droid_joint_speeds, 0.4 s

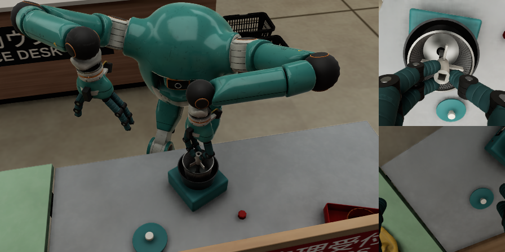R joints 154 59 -88 89 123 -100 -25, 493 -92 1030, 0 0 -100, 0 100 0, 126, tips 0 -75 146, 12 74 147, -12 74 147. L joints 148 75 -98 119 -66 82 127, 440 161 895, 0 0 -100, 55 84 0, 8, tips 0 16 145, 12 -10 146, -12 -9 146. Torso joints 310. Base. Camera 1041 297 1696, -65 -18 -74, -26 96 0

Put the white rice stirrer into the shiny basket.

[0.00, 0.00, 0.00, 0.00, 0.00, 0.00, 0.00, 0.00, 0.000, 0.000, 0.000, 0.000, 0.000, 0.000, 0.000, 0.000, 0.000, -0.01, 0.00, 0.00, 0.01, -0.01, -0.02, 0.02, 1.00, 0.000, 0.000, 0.000, 0.000, 0.000, 0.000, 0.000, 0.000, 0.000, 0.000, 0.000, 0.000, 0.000]
